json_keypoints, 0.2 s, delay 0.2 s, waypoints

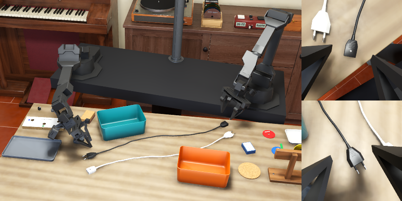R 629 -202 66, 2 56 -83, 88 39 28, 59. L 278 334 65, 22 -23 -95, -69 -72 2, 58. Camera 1724 316 1137, -79 -19 -58, -25 97 2
{"right": {"points": [626.9, -269.0, 165.6, 594.0, -217.4, 55.0, 663.6, -186.4, 77.3]}, "left": {"points": [251.9, 361.7, 178.8, 251.2, 305.9, 65.6, 305.1, 362.5, 64.4]}}

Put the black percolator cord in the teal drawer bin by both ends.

{"right": {"points": [624.6, -259.2, 145.6, 604.7, -201.8, 39.3, 648.0, -182.6, 53.0]}, "left": {"points": [257.9, 358.4, 163.7, 259.3, 304.5, 50.6, 309.1, 356.7, 49.4]}}
